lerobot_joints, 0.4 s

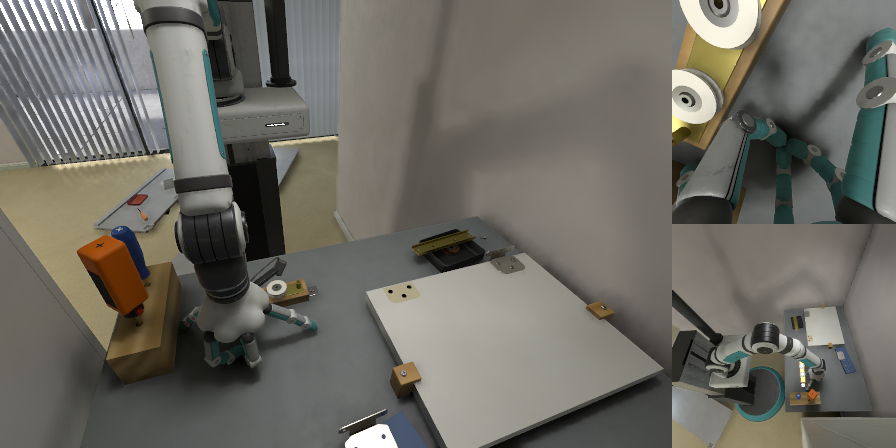R joints 2 48 102 0 29 18, 585 -15 1, 0 0 -100, 95 -33 0, 5, tips 0 -10 133, 112 -36 129, 6 9 133, -6 8 133, -112 -36 129. Torso joints 774. Camera 923 31 493, -76 26 -59, 31 95 1
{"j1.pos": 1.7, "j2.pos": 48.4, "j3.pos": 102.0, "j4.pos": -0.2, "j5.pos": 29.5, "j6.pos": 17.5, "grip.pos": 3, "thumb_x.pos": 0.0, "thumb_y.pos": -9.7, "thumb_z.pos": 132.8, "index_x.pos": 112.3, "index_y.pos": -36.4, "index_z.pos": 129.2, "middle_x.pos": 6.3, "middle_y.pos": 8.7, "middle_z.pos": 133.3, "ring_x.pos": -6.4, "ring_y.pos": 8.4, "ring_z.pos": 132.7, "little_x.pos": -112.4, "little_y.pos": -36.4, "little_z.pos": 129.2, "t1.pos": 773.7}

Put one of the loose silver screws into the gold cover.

{"j1.pos": 1.6, "j2.pos": 47.4, "j3.pos": 102.5, "j4.pos": -0.2, "j5.pos": 30.0, "j6.pos": 17.6, "grip.pos": 0, "thumb_x.pos": 0.0, "thumb_y.pos": -6.4, "thumb_z.pos": 129.6, "index_x.pos": 102.4, "index_y.pos": -33.0, "index_z.pos": 136.5, "middle_x.pos": 4.3, "middle_y.pos": 5.7, "middle_z.pos": 130.1, "ring_x.pos": -4.4, "ring_y.pos": 5.4, "ring_z.pos": 130.7, "little_x.pos": -102.9, "little_y.pos": -33.1, "little_z.pos": 137.7, "t1.pos": 773.6}
